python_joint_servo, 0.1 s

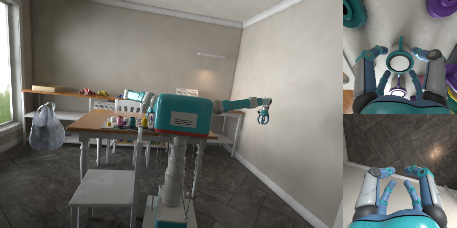R joints 67 98 -77 35 110 -92 -28, 306 -802 193, -1 1 -100, 95 -32 -1, 31, tips 0 -22 123, 22 0 123, 0 22 123, -22 0 123. L joints 74 63 -73 98 -92 81 -74, 491 289 63, 1 0 -100, -56 -83 -1, 67, tips 0 40 123, 41 0 123, 0 -41 123, -41 0 123. Torso joints 358. Base. Camera -1401 133 509, 98 -3 -19, -1 -99 12
right.servo_j([1.170, 1.712, -1.340, 0.618, 1.919, -1.614, -0.487])
right.gripper.move(0.031)
right.move_thumb(0.000, -0.022, 0.123)
right.move_index(0.022, 0.000, 0.123)
right.move_middle(0.000, 0.022, 0.123)
right.move_ring(-0.022, 0.000, 0.123)
left.servo_j([1.295, 1.096, -1.272, 1.707, -1.611, 1.419, -1.285])
left.gripper.move(0.067)
left.move_thumb(0.000, 0.040, 0.123)
left.move_index(0.041, 0.000, 0.123)
left.move_middle(0.000, -0.041, 0.123)
left.move_ring(-0.041, 0.000, 0.123)
torso.move(0.358)
base.move(0.000, 0.000, 0.000)

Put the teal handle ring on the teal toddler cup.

left.gripper.move(0.058)
left.move_thumb(0.000, 0.035, 0.123)
left.move_index(0.035, 0.000, 0.123)
left.move_middle(0.000, -0.035, 0.123)
left.move_ring(-0.035, 0.000, 0.123)
